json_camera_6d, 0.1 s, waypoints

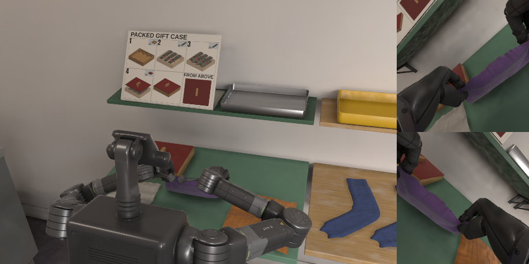R 67 211 1489, 15 64 75, 17 -76 62, 0, tips 15 38 124, 22 49 125, 4 49 125, -12 47 122, -28 49 110. L -117 189 1546, 15 64 76, -37 75 -55, 0, tips 15 -40 123, 20 -54 125, 4 -51 125, -13 -47 122, -27 -49 110. Base. Camera 1788, -5 -86 -50
{"right": {"position": [0.067, 0.211, 1.489], "rotation": [-0.975, -0.035, 0.219, 0.167, -0.765, 0.622], "gripper": 0.000, "thumb": [0.015, 0.038, 0.124], "index": [0.022, 0.049, 0.125], "middle": [0.004, 0.049, 0.125], "ring": [-0.012, 0.047, 0.122], "little": [-0.028, 0.049, 0.110]}, "left": {"position": [-0.117, 0.189, 1.546], "rotation": [0.917, 0.195, -0.348, -0.369, 0.746, -0.554], "gripper": 0.000, "thumb": [0.015, -0.040, 0.123], "index": [0.020, -0.054, 0.125], "middle": [0.004, -0.051, 0.125], "ring": [-0.013, -0.047, 0.122], "little": [-0.027, -0.049, 0.110]}, "base": [0.000, 0.000, 0.000]}

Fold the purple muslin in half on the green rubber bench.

{"right": {"position": [0.064, 0.225, 1.485], "rotation": [-0.975, -0.034, 0.219, 0.168, -0.760, 0.628], "gripper": 0.000, "thumb": [0.016, 0.054, 0.118], "index": [0.020, 0.039, 0.121], "middle": [0.005, 0.045, 0.123], "ring": [-0.012, 0.048, 0.122], "little": [-0.027, 0.050, 0.110]}, "left": {"position": [-0.120, 0.202, 1.542], "rotation": [0.917, 0.197, -0.348, -0.372, 0.736, -0.565], "gripper": 0.000, "thumb": [0.017, -0.053, 0.118], "index": [0.020, -0.043, 0.121], "middle": [0.005, -0.048, 0.123], "ring": [-0.013, -0.047, 0.122], "little": [-0.027, -0.049, 0.110]}, "base": [0.000, 0.000, 0.000]}
